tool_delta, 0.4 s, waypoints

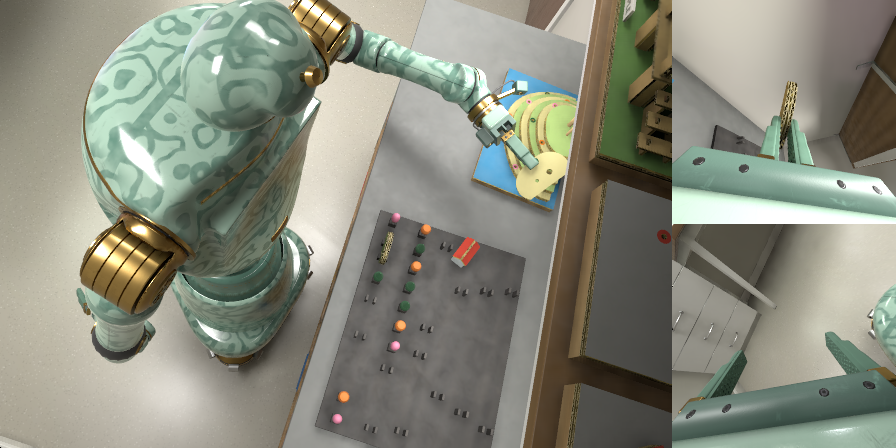R -447 1416 319, -57 53 63, 81 47 34, 110. L 486 889 474, 60 3 -80, -39 -86 -32, 11. Base. Camera 1945, 11 93 35, 99 -11 0

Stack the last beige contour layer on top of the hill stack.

R500500500 L574406424510542460498 B500500500
